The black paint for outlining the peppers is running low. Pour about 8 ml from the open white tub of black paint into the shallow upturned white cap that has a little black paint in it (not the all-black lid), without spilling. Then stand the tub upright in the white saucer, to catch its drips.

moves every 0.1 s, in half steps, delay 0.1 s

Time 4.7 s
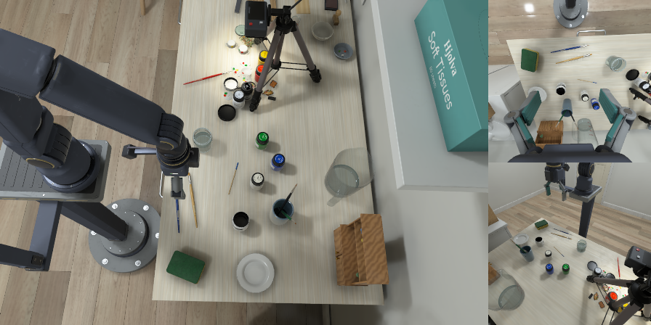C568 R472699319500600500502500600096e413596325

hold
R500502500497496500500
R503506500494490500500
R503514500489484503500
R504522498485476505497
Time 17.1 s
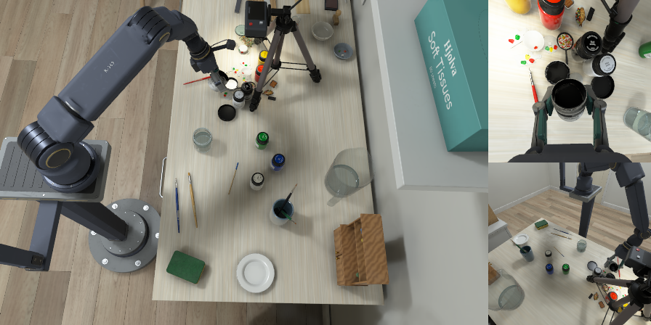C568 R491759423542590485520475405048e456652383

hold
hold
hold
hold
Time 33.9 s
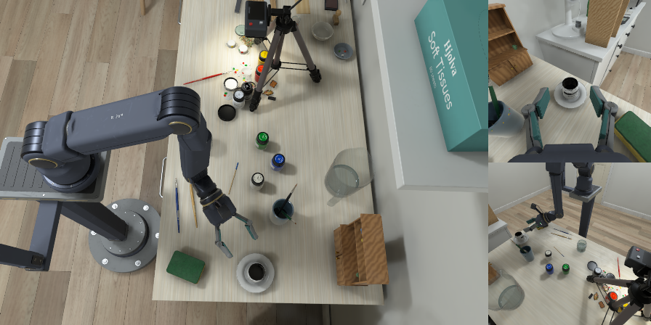C568 R508740285554541426419500441070e476642329

hold
hold
hold
hold
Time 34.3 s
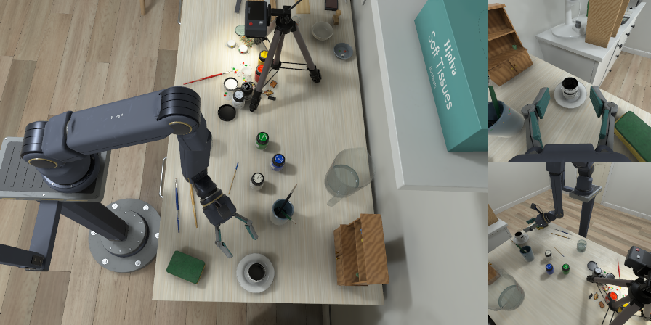C568 R508740285554541426419500441070e476642329

done
